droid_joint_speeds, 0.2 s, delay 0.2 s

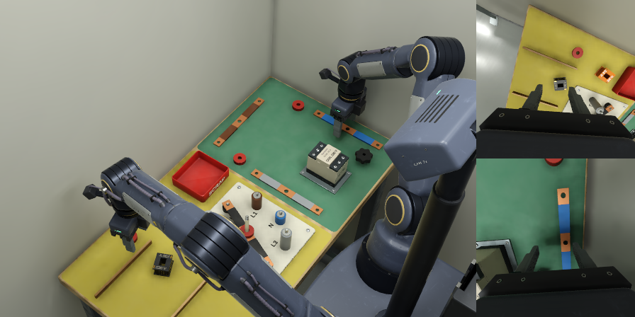R joints 34 23 1 100 -24 48 -19, 392 -450 44, 0 0 -100, 2 -100 0, 68. L joints -7 33 -4 79 -19 70 27, 534 227 157, 0 -1 -100, 30 -95 1, 52. Torso joints 508. Base. Camera -159 708 1458, 39 -48 -78, -78 -63 -1

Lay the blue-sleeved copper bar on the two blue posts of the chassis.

[0.02, 0.09, -0.02, 0.01, -0.02, -0.10, 0.01, 0.35, 0.00, 0.00, 0.00, 0.00, 0.00, 0.00, 0.00, 0.53, 0.000, 0.000, 0.000, 0.00]
